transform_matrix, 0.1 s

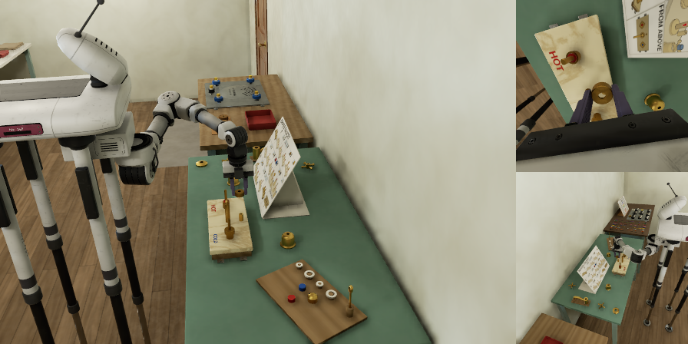R 590 48 149, 0 -1 -100, 100 -3 0, 35. Base. Camera 474 -1448 1027, 11 88 -47, 99 -14 -3
matrix: 0.031 1.000 0.002 0.590 0.999 -0.031 -0.007 0.048 -0.007 0.002 -1.000 0.149; gripper: 0.035
base: 0.000 0.000 0.000

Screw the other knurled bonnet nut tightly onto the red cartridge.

matrix: -0.130 0.992 -0.005 0.562 0.992 0.130 -0.001 0.086 0.000 -0.005 -1.000 0.154; gripper: 0.024
